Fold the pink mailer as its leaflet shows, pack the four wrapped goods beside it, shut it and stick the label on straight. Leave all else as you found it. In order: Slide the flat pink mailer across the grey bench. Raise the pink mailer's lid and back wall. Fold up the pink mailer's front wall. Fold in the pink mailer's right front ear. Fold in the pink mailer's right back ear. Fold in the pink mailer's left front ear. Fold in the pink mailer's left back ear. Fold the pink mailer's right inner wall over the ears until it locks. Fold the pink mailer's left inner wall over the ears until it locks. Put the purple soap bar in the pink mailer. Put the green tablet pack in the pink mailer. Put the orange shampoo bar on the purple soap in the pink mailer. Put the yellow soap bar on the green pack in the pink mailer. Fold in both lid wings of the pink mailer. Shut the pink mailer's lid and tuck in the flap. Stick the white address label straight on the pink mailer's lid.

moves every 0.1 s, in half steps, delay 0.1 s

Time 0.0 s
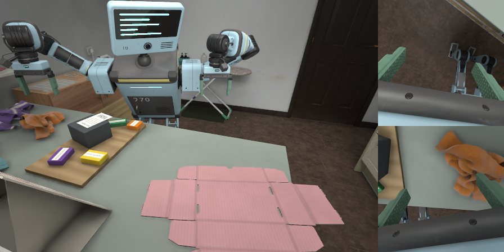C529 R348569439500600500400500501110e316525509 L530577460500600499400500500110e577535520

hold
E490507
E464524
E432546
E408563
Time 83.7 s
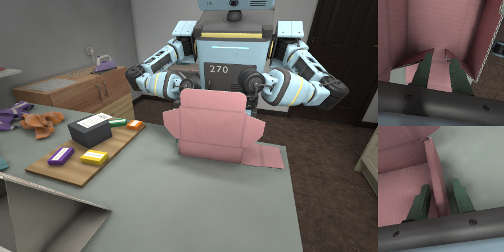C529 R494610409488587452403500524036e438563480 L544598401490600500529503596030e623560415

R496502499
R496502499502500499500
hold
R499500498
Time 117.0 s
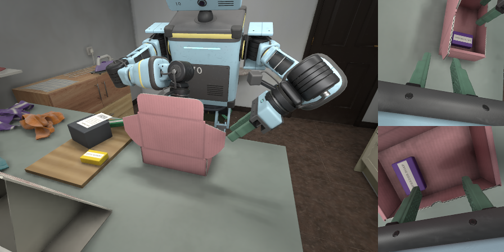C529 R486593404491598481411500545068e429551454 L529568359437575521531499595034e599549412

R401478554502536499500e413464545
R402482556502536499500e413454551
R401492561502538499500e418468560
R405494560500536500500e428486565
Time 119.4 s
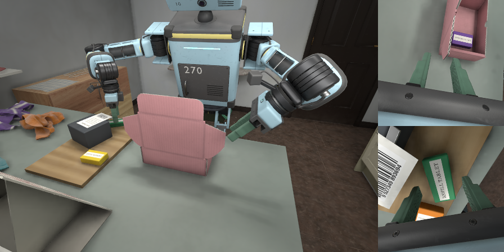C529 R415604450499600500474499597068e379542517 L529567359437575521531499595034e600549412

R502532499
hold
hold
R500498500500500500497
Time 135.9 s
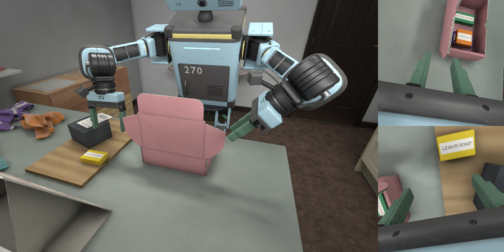C529 R427588395496598482402500521098e397540476 L529568359437575521531499595034e600549412

R435544436496500501500
R461532460
hold
hold
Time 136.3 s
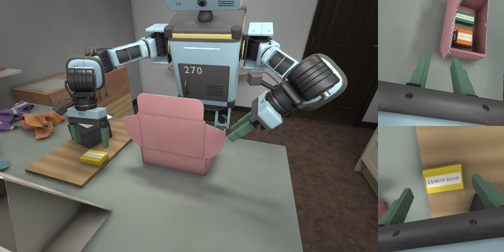C529 R416596385496598481402500520098e401542471 L529568359437575521531499595034e600549412

hold
R499532498500504500505
R498564499500508500500
R500570500500508500500
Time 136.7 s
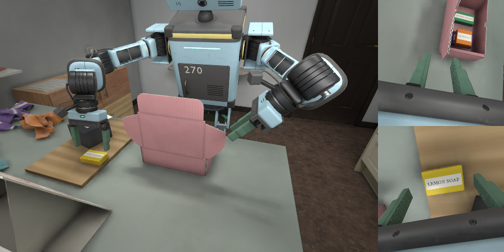C529 R416603385495598481403500523103e402545471 L529568359437575521531499595034e600549412

R500550500
R500528500
R500510500
hold
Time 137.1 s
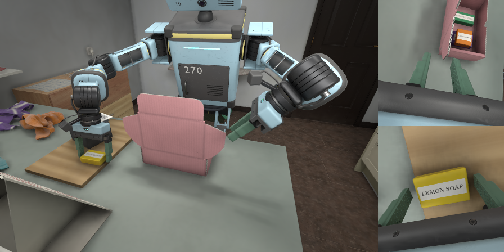C529 R416610385495598480403500525103e403549471 L529567359437575521531499595034e599549412

R500500500500500500497
R500500500500500500496
hold
R500500500500500500497
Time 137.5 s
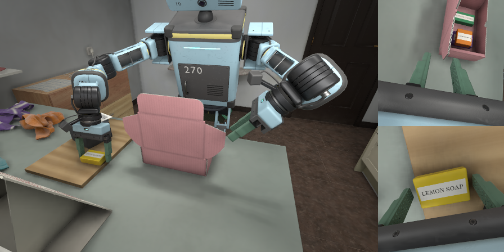C529 R416610385495598480403500525099e403549471 L529567359437575521531499595034e599549412

hold
R500500500500500500497
hold
R500500500500500500497
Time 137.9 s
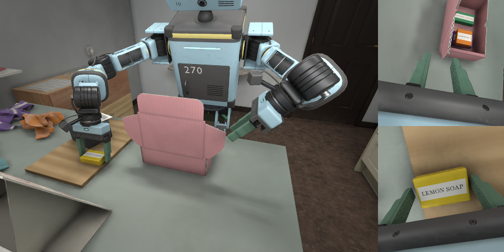C529 R416610385495598480403500525093e403549471 L529568359437575521531499595034e600549412

hold
R500500500500500500497
hold
R500500500500500500497
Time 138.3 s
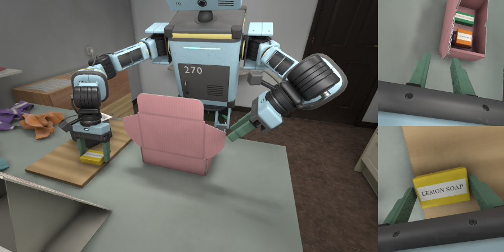C529 R416610385495598480403500525087e403549471 L529568359437575521531499595034e600549412

hold
R500500500500500500497
hold
R500500500500500500497
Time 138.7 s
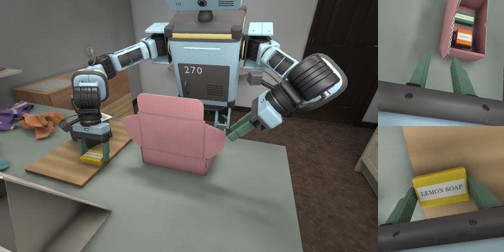C529 R416610385495598480403500525081e403549471 L529568359437575521531499595034e600549412

hold
R500500500500500500497
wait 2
R500498500500500500496
R500484500500500500509
R500466500e496478499
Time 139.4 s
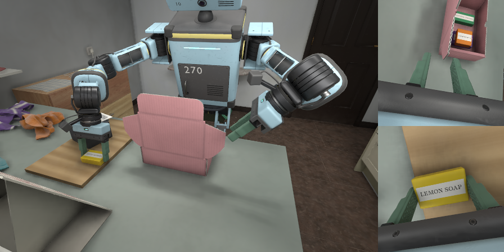C529 R416609385495598480403500525077e403548471 L529568359437575521531499595034e600549412

R500440500e493466498
R502424499e493462498
R500448500
R500478500
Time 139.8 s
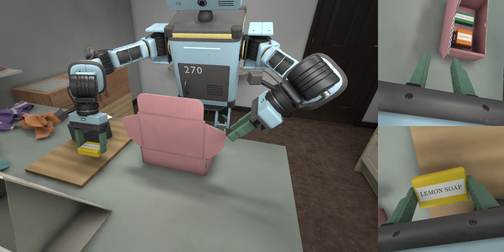C529 R416599385495598480403500525078e401543471 L529568359437575521531499595034e599549412

hold
hold
R525484528
R552468555
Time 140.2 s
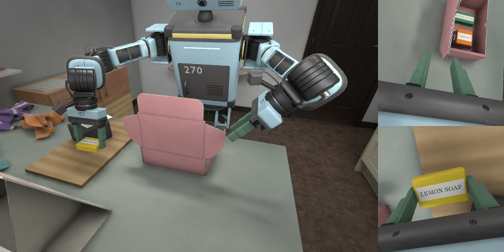C529 R417596385495598480403500525078e401542471 L529568359437575521531499595034e599549412

R566462566501502502500
R570466560
R578474546502504499500
R586482531502506499500e513490481
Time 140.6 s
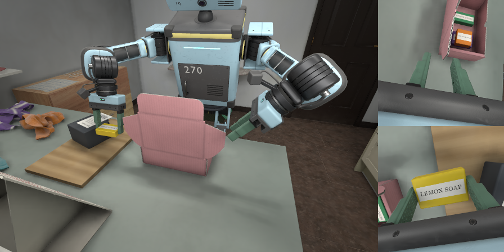C529 R431588398494598480404499526078e397540476 L529567359437575521531499595034e599549412

R594490516
R598498506500502500500
R599506496500502500500
R599512489
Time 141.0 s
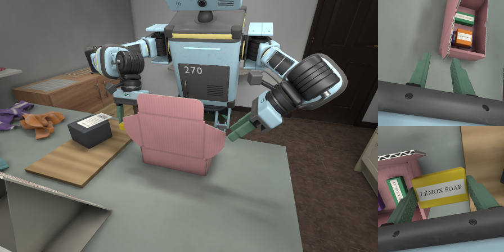C529 R454587401493598481404499529078e405540467 L529567359437575521531499595034e600549412

R598516485
R596518486e563506454
R588526486e561508461
R576536488e555516469
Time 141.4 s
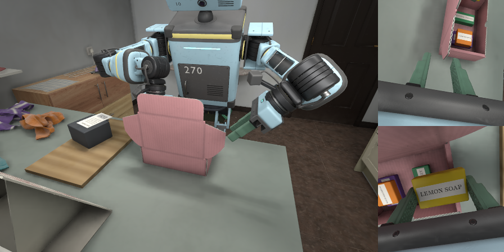C529 R472590398493598481404499529078e415542459 L529567359437575521531499595034e600549412

R552560493e539530484
R529574498e522538496
R511564501e509532502
R502544501
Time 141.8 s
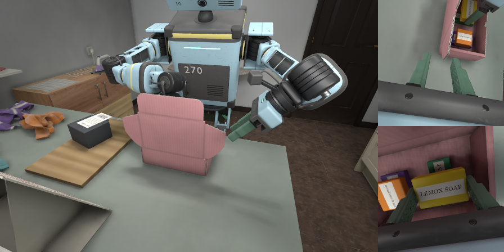C529 R482603397493598481404499529078e424547455 L529568359437575521531499595034e600549412

R500518500
R500508500500500500513
hold
R498500501
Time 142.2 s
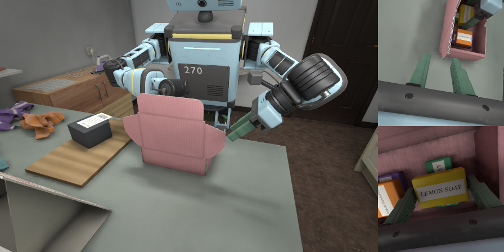C529 R482607397494598481404500529091e425550455 L529567359437575521531499595034e600549412

hold
hold
hold
R500470500 L509500510498498501500
R498438501499498498460 L516498518498496501500
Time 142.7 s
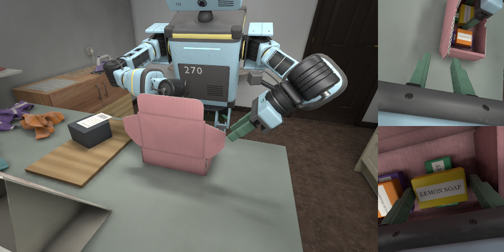C529 R482607397494598481404500529091e425550455 L529568359437575521531499595034e600549412

R482416501495480497460 L513498515
R463410503493460496460
R451408502493448496468e437452533 L498500501
R451412502490440495500e438456537
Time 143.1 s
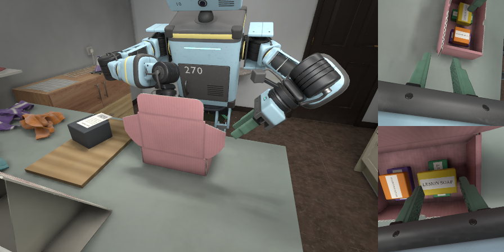C529 R476589397500597476401503510045e415540459 L531567362436575519529500596034e604551414

R457422502490438495500e443468540
R459434502490440495500e453480537
R462442499489440493500e460486535
R463452496489438493500
